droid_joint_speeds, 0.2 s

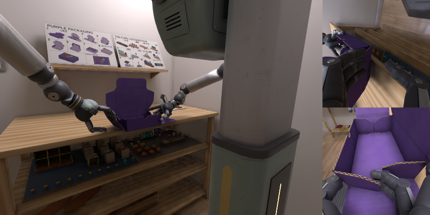R joints 41 43 -68 74 -49 35 106, 495 -94 830, -4 91 -42, 100 5 1, 50, tips 0 -72 138, 23 93 136, 0 -4 137, -23 -7 136. L joints 66 73 -108 110 -23 20 38, 404 205 862, 9 -75 -66, -8 65 -76, 36, tips 0 27 143, 23 -28 145, 0 -27 145, -23 -27 145. Torso joints 797. Base. Camera -278 398 1059, 80 -57 -18, -58 -82 1

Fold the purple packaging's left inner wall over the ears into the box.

[-0.04, 0.05, 0.05, 0.13, 0.04, -0.15, 0.07, 0.73, 0.000, 0.000, 0.000, 0.000, 0.000, 0.000, 0.000, 0.000, 0.000, 0.000, 0.000, 0.000, -0.01, -0.10, 0.03, -0.09, 0.02, 0.14, -0.01, 0.51, 0.000, 0.039, 0.006, 0.000, -0.027, 0.003, 0.000, -0.041, 0.004, 0.000, -0.040, 0.004, 0.000, 0.000, 0.000, 0.00]
